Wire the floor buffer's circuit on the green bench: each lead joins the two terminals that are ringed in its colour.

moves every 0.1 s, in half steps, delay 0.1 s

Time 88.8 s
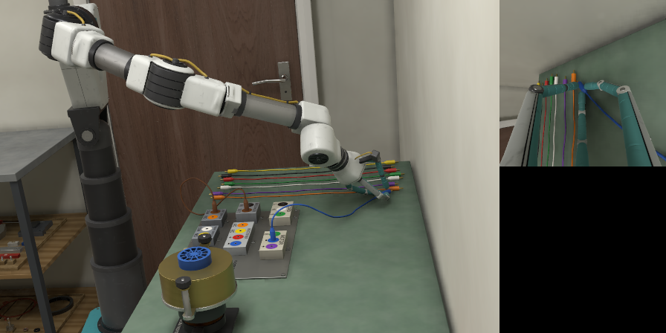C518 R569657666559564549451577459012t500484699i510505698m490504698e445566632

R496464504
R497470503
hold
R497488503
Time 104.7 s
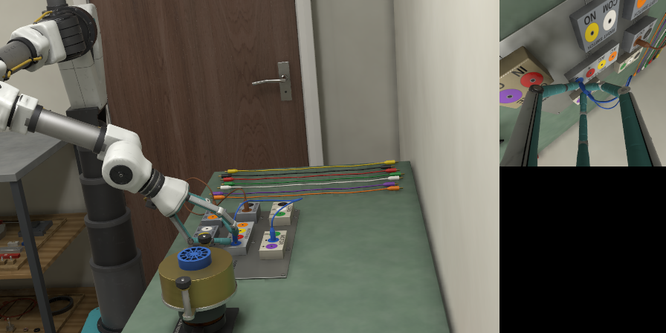C518 R472648601569570519562429533014t500484699i509507698m490507698e344548600

R496504507
R498506511
R500506508
R502508507
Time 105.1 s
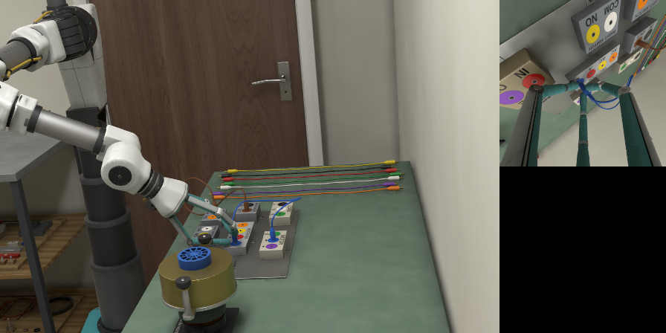C518 R472648601569569519562429533015t500484699i509508698m489508698e344548600

R500508503
hold
R499502504
R500494506
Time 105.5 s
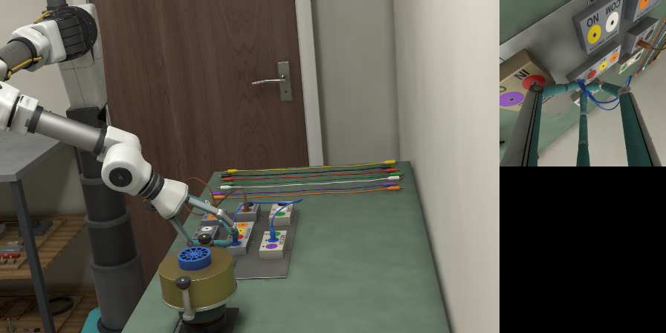C518 R472649601569569519562429533015t500484699i509508698m489508698e345548600

hold
hold
hold
hold
hold
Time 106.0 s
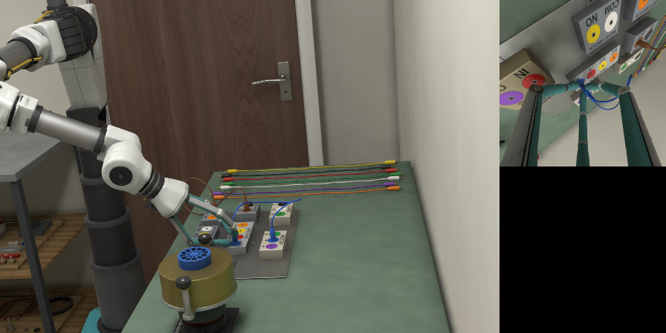C518 R472649601569570520562429533014t500484699i510506698m490507698e345548600

R505492507495502520500i502501501m498500501e520494494
R509488508490504540500t500504499i496497499m503497499e546486485
R519482509484504559500t500509497i490494497m509494497e581478477
R523482508482506570500t500513496i484491494m516491494e615478473
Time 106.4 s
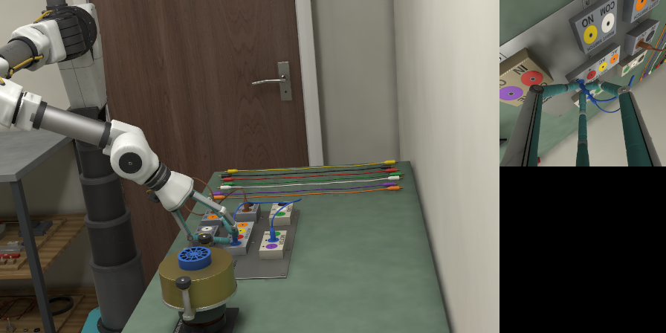C518 R472648601559579517571439534012t500486699i510505699m489506698e347547599

R527480509479506576500e648482476
R526480510479506579500t500494503i502504501m498504501e671484483
R524480509480504572500i504506502m497507503e668484495
R523480510484502559500i504507502m496508503
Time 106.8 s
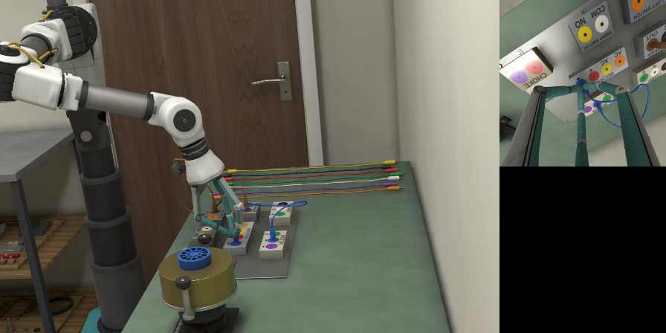C518 R473647602521598506590478537006t500491698i509503698m491502698e368544595

R514484508490500537500i502506502m497506502
R506488505i500502500m500501500
Ri499499500m501498499
R496494502499500501500i499498499
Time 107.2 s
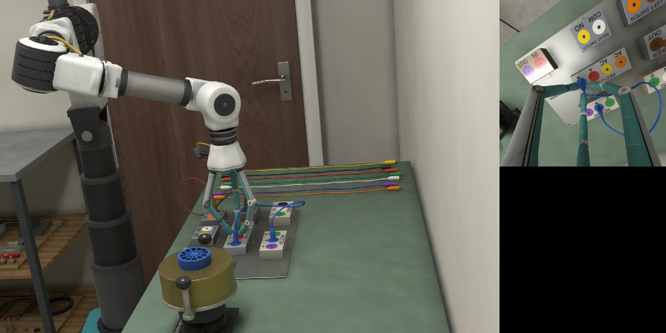C518 R475645602500600500593500537016t500487699i512509700m488509700e387542596

hold
R500498503i500499500
Ri500499500
hold
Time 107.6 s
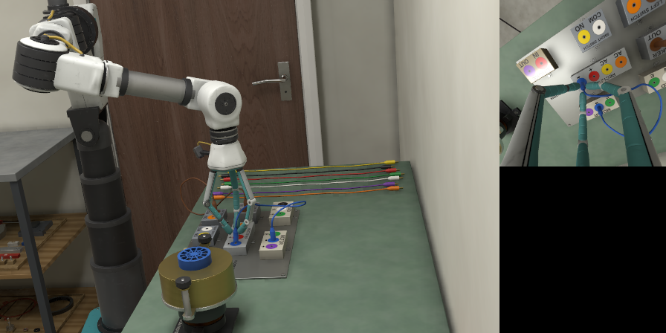C518 R475645602500600500593500537014t500487699i512507700m489507699e388542596

hold
hold
R496496502
hold
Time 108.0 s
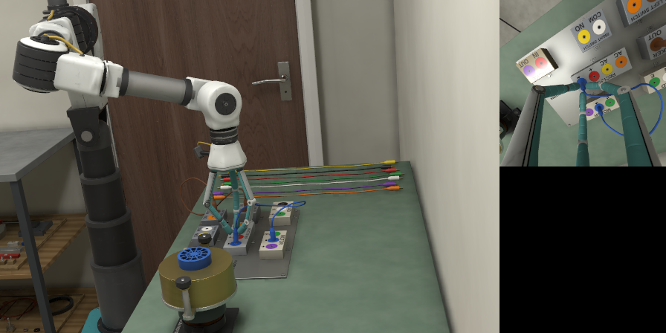C518 R475645602500600500593500537014t500487699i512507700m489507699e388542596

hold
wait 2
Rt500504500i495497500m504497500
hold
Rt500505500m504497500
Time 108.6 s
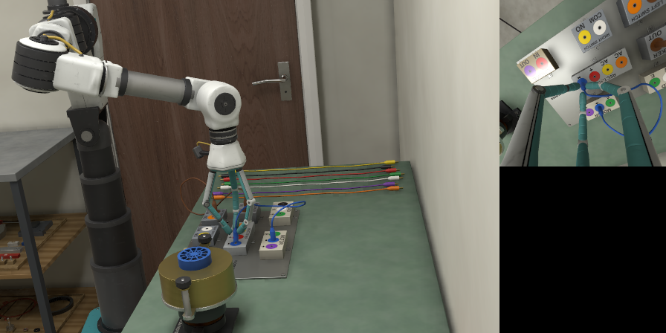C518 R475645602500600500593500537012t500488699i511506700m489506699e387542596

R496498502t500505500i500500499m500501500
Rt500502499i496498498m504498498
Rt500506497i489494495m510494495
Rt500510496i482490493m517489493
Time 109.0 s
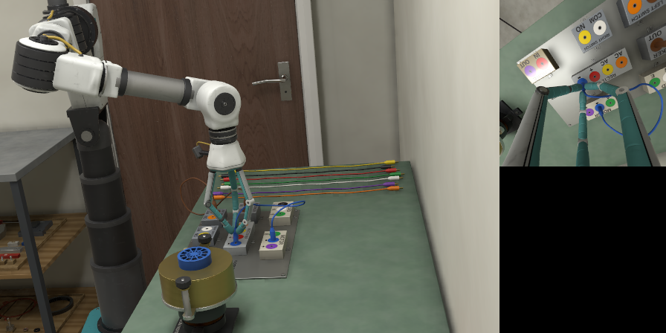C518 R474645602500600500593500537007t500493700i509505700m491506700e387542596

Rt500512495i481490492m518490492
R499498501
R499500501
hold
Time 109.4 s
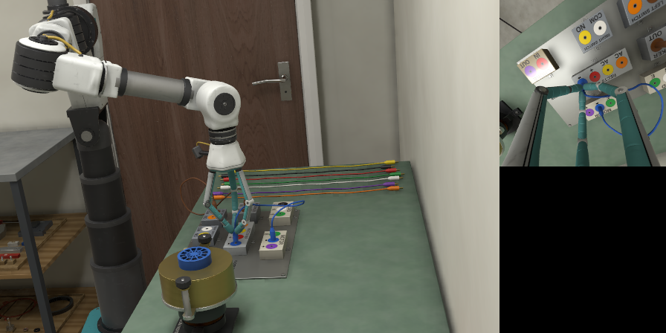C518 R474645602500600500593500537003t500494698i507503699m492504699e387542596

hold
R496504502
R493506502
R492510503
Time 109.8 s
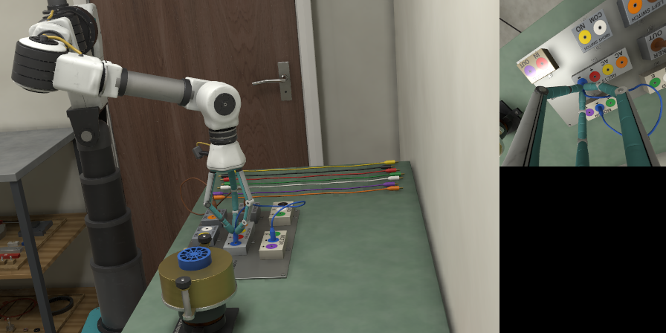C518 R475645602500600500593500537003t500494698i507503699m492504699e387542596

R492514503
R492518503
R492520503
R492522503
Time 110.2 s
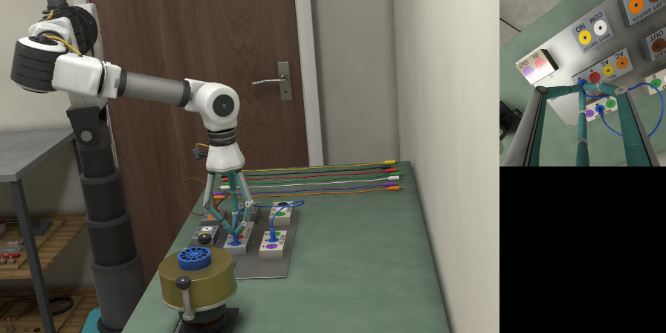C518 R474646602501600499593499537003t500494698i507504699m492504699e387542596

hold
R494514503
hold
hold
hold
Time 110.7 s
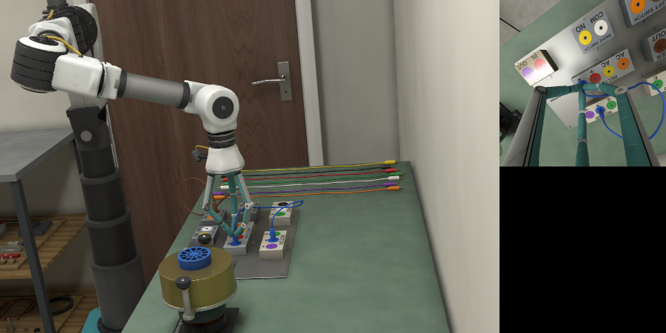C518 R474647602501600499593499537003t500493698i507503698m492503698e387542596

R494508503t500509497i486493495m515493495
R494502503t500503499i495497498m506497498
R494500503t500499500i501500500m499500500
R494496503t500499500i501501500m499501500
R494478503t500498500i501501500m499501500
R497450503t500498500i501501500m499501500
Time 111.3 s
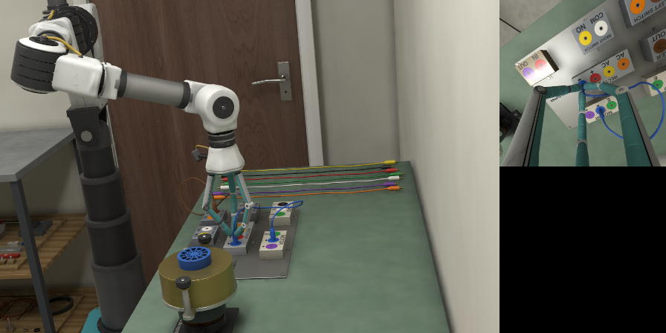C518 R474647602500600500593500537007t500492698i509504699m490504699e387542596

R497406503t500495500i505503500m496502500
R497368506t500494500m496503500
R499346518497502506500t500494501i504503500
R499346540496506513500
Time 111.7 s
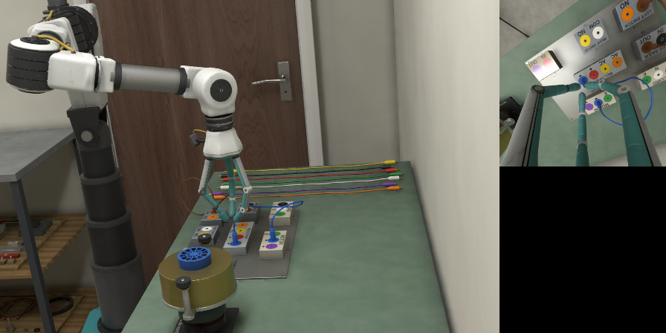C518 R474635602500600500593500537015t500487698i513506699m487506699e383541595

R503384579494512521500t500498501m499501501
R505430616491516527500
R506480641490518532500i500501501e614472524
R505512648489520536500e632472534
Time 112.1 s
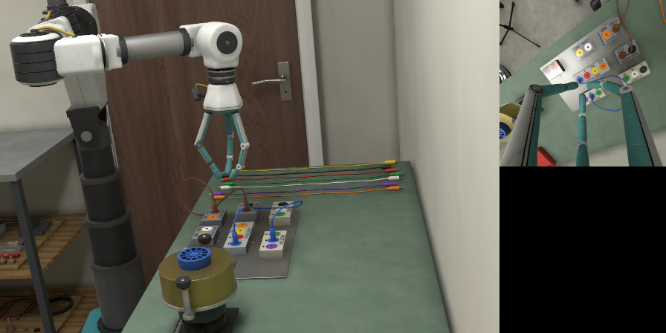C518 R473614613491600497594509532021t500483699i515508699m485508700e390538596

R505530648490522540500e642472547
R504538646492524541500
R504540643493524540500
R504542643495524541500
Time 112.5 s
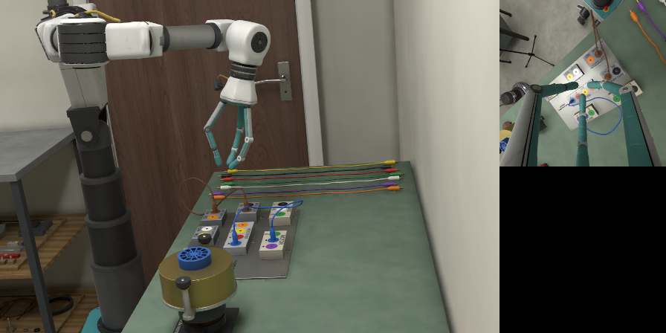C518 R473618637469595493593532519021t500483699i515509700m485508700e413533603

R504542643497524541500
R504544643497524541500e624526595
R503550641499524540500e613536599
R501560637500522538500e602550602
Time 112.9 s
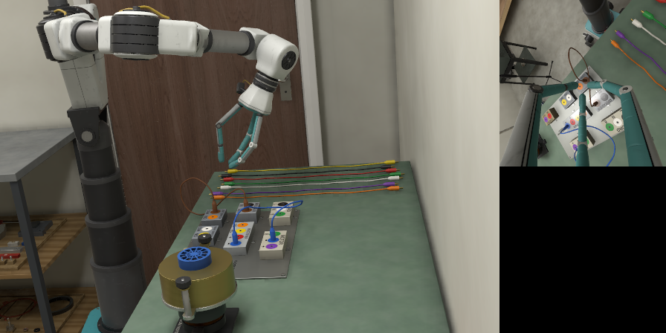C518 R473624661446584497584554505021t500483699i515509700m485508700e436535618

R502574627501522534500e588562603
R500588615503518530500
R501592591502516524500
R497588568502512518500
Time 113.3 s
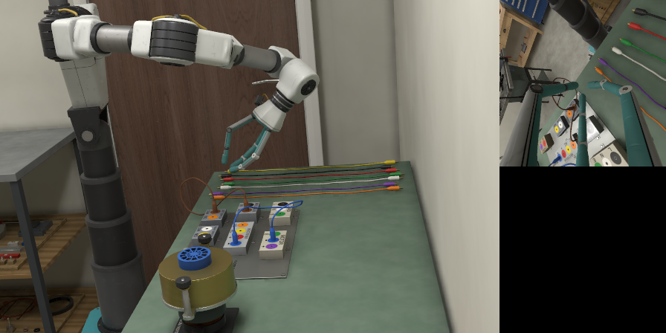C518 R472635683429571504571571495021t500483699i515509700m485508700e453544635

R496570545
R497550530
R498526517
hold
